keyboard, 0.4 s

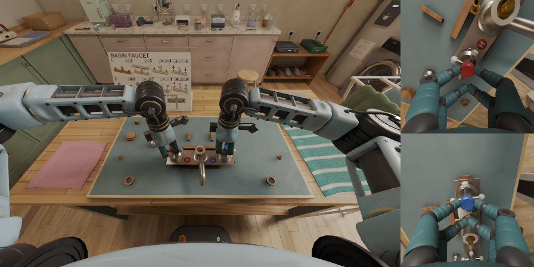R 83 418 269, 0 100 -1, -7 -1 -100, 18, tips 18 -17 130, 19 17 131, -19 6 127, -19 -5 127. L -117 417 259, 0 100 0, 50 0 -87, 17, tips 18 17 131, 19 -17 131, -19 -5 127, -19 6 127. Base. Head 0 51. Camera 535, 0 78 63, 100 0 0

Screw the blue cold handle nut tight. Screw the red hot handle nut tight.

R> d9 w11 e48 x15 L> d1 w15 e48 x15
